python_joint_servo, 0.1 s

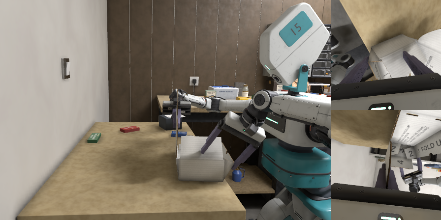R joints 81 46 -69 88 -43 55 -56, 533 -35 155, 9 94 -33, -100 9 0, 3. L joints 134 71 -114 134 -77 60 -37, 402 170 88, 39 -41 -83, 89 -8 46, 110. Torso joints 195. Base. Camera 636 1007 404, -5 -98 -18, -100 5 2
right.servo_j([1.408, 0.803, -1.202, 1.545, -0.756, 0.961, -0.978])
right.gripper.move(0.003)
left.servo_j([2.341, 1.236, -1.996, 2.341, -1.350, 1.052, -0.647])
left.gripper.move(0.110)
torso.move(0.195)
base.move(0.000, 0.000, 0.000)

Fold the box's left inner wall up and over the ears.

right.servo_j([1.407, 0.799, -1.211, 1.545, -0.765, 0.962, -0.977])
right.gripper.move(0.000)
left.servo_j([2.299, 1.159, -2.021, 2.243, -1.350, 0.996, -0.695])
torso.move(0.196)
